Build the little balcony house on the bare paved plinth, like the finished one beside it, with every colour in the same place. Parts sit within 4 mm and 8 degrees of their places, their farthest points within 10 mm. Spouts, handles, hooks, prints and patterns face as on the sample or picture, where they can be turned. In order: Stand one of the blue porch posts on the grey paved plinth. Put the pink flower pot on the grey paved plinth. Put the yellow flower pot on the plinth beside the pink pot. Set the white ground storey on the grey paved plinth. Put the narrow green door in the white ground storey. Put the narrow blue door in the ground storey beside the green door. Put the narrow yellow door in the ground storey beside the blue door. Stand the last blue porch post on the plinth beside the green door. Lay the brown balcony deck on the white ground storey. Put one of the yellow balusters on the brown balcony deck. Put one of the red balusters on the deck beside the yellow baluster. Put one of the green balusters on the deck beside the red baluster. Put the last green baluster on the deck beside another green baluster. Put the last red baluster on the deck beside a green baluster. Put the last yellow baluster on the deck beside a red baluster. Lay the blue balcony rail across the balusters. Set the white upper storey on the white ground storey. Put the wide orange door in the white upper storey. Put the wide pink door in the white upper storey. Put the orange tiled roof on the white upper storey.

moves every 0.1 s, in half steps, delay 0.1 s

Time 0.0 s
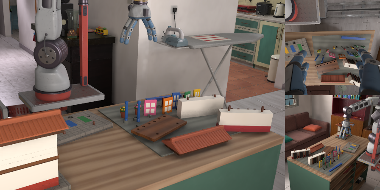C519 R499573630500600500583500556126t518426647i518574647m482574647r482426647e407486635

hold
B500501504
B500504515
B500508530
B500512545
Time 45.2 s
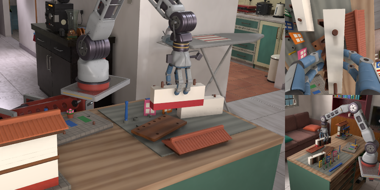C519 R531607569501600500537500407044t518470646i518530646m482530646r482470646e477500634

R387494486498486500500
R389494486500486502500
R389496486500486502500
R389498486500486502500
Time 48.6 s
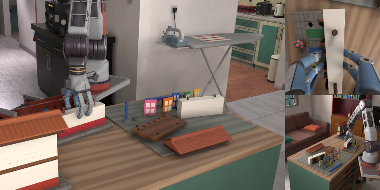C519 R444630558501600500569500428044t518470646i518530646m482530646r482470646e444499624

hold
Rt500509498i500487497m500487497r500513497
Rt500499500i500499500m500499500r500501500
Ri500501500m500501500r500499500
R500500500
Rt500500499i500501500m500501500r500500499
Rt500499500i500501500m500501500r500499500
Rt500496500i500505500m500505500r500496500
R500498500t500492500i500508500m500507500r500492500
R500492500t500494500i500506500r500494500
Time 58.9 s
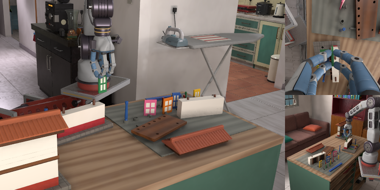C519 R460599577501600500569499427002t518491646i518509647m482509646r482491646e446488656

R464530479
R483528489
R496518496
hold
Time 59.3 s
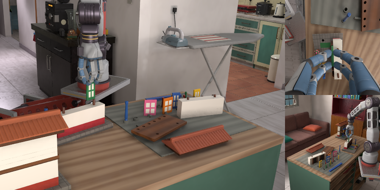C519 R453605573501600500569499427002t518491646i518509647m482509646r482491646e446489652

R500500500500502500500
R500500500
hold
R500504500
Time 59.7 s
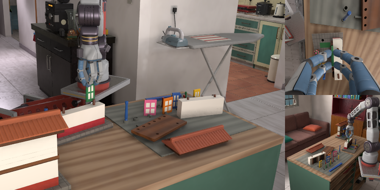C519 R453606573501600500568500427002t518491646i518509647m482509646r482491646e446489651

R502510500
R502512500
R500514500
R500514500
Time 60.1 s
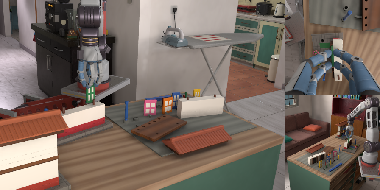C519 R453607573501600500568500427002t518491646i518509647m482509646r482491646e446489650

R500512500
R500506500
hold
hold
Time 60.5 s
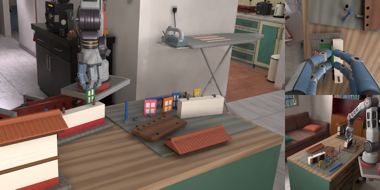C519 R453610573501600500568500427002t518491646i518509647m482509646r482491646e446489649

R500508500
R500518500
R500526500
R500528500
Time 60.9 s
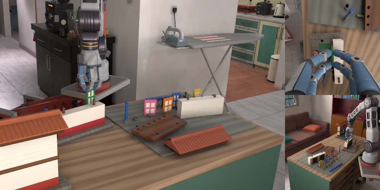C519 R453611573501600500568500427002t518491646i518509647m482509646r482491646e446490648

R500530500
R500532500
R500532500
R500530500
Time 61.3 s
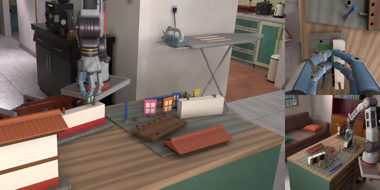C519 R453618573501600500568500427002t518491646i518509647m482509646r482491646e447491642

R498526500
R500522500
R500512500
hold
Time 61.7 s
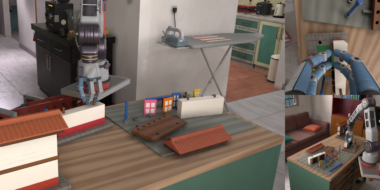C519 R453624573501600500568500427002t518491646i518509647m482509646r482491646e447492639

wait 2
R500498500t500504498i500493497m500493497r500507497
Rt500499500i500499500m500499500r500501500
R500498500i500501500m500501500r500499500
hold
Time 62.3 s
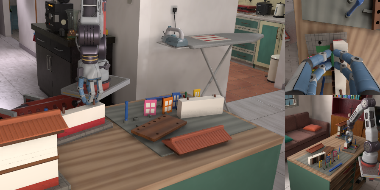C519 R453623573501600500568500427004t518490647i518510647m482510647r482490647e447492639

R500498500t500500499i500501500m500501500r500499500
R500498500t500499500i500501500
R500488500t500495500i500505500m500505500r500495500
R500478500t500493500i500507499m500507499r500493499
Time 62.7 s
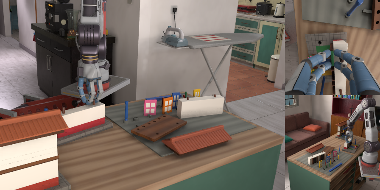C519 R453623573501600500568500427007t518489646i518511647m482511647r482489647e447492640

R502470502m500506500
R511468507r500496500
R527466518500504500500i500501500
R546466529500506500500
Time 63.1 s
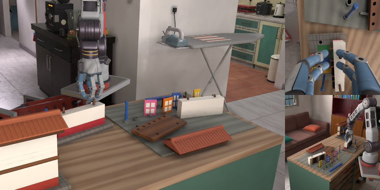C519 R454618574501600500568499427019t518482646i518518646m482517647r482483646e447491644

R567472543500508500500
R584482552500510500500
R596492551500512500500
R600500547502512500500
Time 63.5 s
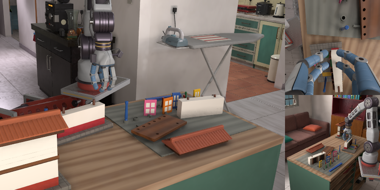C519 R469612583500600499563499422019t518482646i518518646m482518647r482482647e450488655

R600506547502512498500
R598510549502512498500
R596510553500512498500
R594510557500512498500
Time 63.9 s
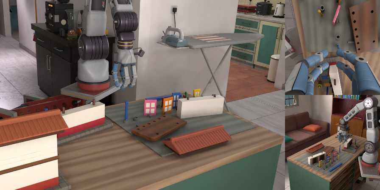C519 R490613593500600500556500417019t518482646i518518646m482518647r482482647e455488657

R589510564500512498500
R585510568502512500500
R585510568502512500500
R589510564502512498500
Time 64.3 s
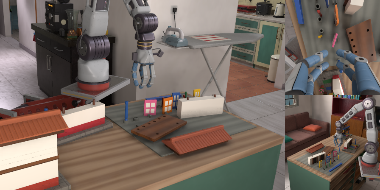C519 R508615607499600500548500413019t518482646i518518646m482518647r482482647e460489659

R591512560502512498500
R592514558500512498500
R594516555500512500500
R590518554502512500500
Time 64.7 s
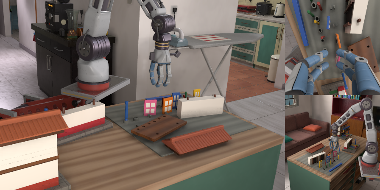C519 R525617618500600499542500409019t518482646i518518646m482518647r482482647e467490659

R578524547502510498500
R561528538500508498500
R540528523
R521522511
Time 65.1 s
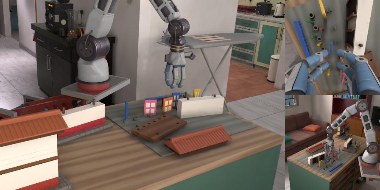C519 R542622628499600499534500406019t518482646i518518646m482518647r482482647e481494658

R506512502
hold
hold
hold
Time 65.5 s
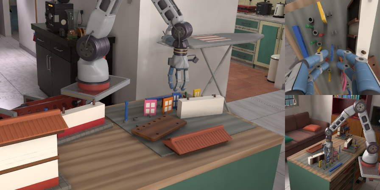C519 R544625629500600499534500406019t518482646i518518646m482518647r482482647e482495658

R498506500502508500500
R498512502502512500500
R498520500502510500500
R500524500500504500500
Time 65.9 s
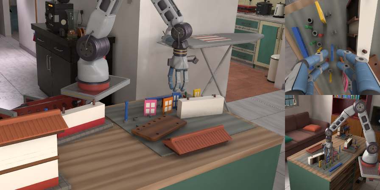C519 R543626629500600500529500404019t518482646i518518646m482518647r482482647e483496657

R500526500
R500522502
R500514500
R500506500
